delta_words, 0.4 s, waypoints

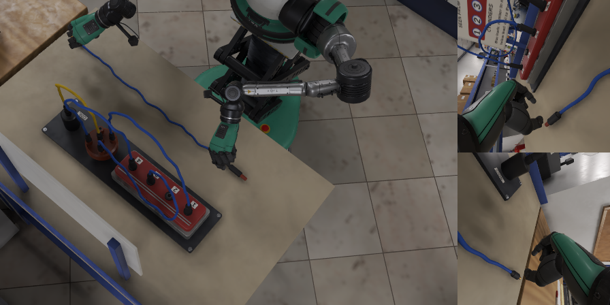R -334 1483 1031, -43 84 34, -71 -8 -70, 19, tips 15 23 125, 15 71 125, 6 43 74, -10 40 66, -21 39 60. L 143 1485 635, 38 86 -34, 63 4 78, 19, tips 15 -23 124, 15 -70 126, 7 -44 74, -10 -40 66, -21 -39 60. Base. Camera 1559, 9 91 41, 100 -10 0

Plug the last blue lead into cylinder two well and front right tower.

R left 17 down 8 away 36 tipaway 8 ccw 5 tipleft 2t500500500i499499500m500500499r500501499l500500500 L right 23 down 3 tipnear 5 cw 2 tipright 8 close 1t500500500i500500500m500500500r500500500l500500500 B500500500
